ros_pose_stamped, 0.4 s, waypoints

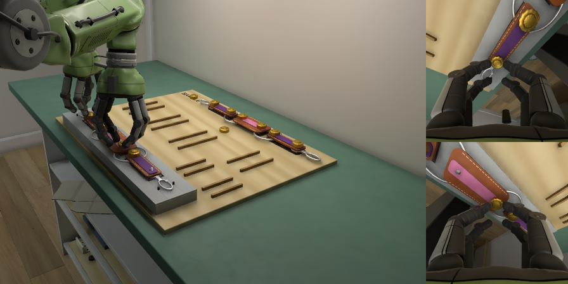R 302 -52 72, -15 -15 -98, 69 -72 0, 19, tips 18 -17 146, 18 18 147, -18 17 147, -18 -17 147. L 306 172 71, -6 10 -99, -86 -52 0, 19, tips 18 17 146, 18 -18 147, -18 -17 147, -18 17 147. Base. Camera -7 -791 442, 54 72 -43, 81 -59 2
right_pose: {position: {x: 0.3018, y: -0.0521, z: 0.0722}, orientation: {x: 0.923, y: 0.371, z: -0.100, w: 0.040}}
right_gripper: {position: 0.0187}
right_thumb: {thumb_x: 0.0183, thumb_y: -0.0171, thumb_z: 0.1465}
right_index: {index_x: 0.0184, index_y: 0.0177, index_z: 0.1466}
right_middle: {middle_x: -0.0184, middle_y: 0.0173, middle_z: 0.1469}
right_ring: {ring_x: -0.0184, ring_y: -0.0173, ring_z: 0.1470}
left_pose: {position: {x: 0.3057, y: 0.1724, z: 0.0707}, orientation: {x: -0.870, y: 0.490, z: 0.051, w: 0.029}}
left_gripper: {position: 0.0190}
left_thumb: {thumb_x: 0.0182, thumb_y: 0.0174, thumb_z: 0.1463}
left_index: {index_x: 0.0184, index_y: -0.0177, index_z: 0.1468}
left_middle: {middle_x: -0.0184, middle_y: -0.0171, middle_z: 0.1469}
left_ring: {ring_x: -0.0184, ring_y: 0.0172, ring_z: 0.1469}
base: {forward: 0.0000, left: 0.0000, turn_left: 0.000}

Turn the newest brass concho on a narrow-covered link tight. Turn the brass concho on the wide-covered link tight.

right_pose: {position: {x: 0.3043, y: -0.0544, z: 0.0702}, orientation: {x: 0.874, y: 0.474, z: -0.092, w: 0.048}}
right_gripper: {position: 0.0146}
right_thumb: {thumb_x: 0.0184, thumb_y: -0.0178, thumb_z: 0.1464}
right_index: {index_x: 0.0184, index_y: 0.0143, index_z: 0.1463}
right_middle: {middle_x: -0.0184, middle_y: 0.0099, middle_z: 0.1470}
right_ring: {ring_x: -0.0184, ring_y: -0.0099, ring_z: 0.1470}
left_pose: {position: {x: 0.3016, y: 0.1701, z: 0.0688}, orientation: {x: -0.919, y: 0.388, z: 0.057, w: 0.025}}
left_gripper: {position: 0.0154}
left_thumb: {thumb_x: 0.0181, thumb_y: 0.0159, thumb_z: 0.1465}
left_index: {index_x: 0.0184, index_y: -0.0164, index_z: 0.1468}
left_middle: {middle_x: -0.0184, middle_y: -0.0097, middle_z: 0.1470}
left_ring: {ring_x: -0.0184, ring_y: 0.0098, ring_z: 0.1470}
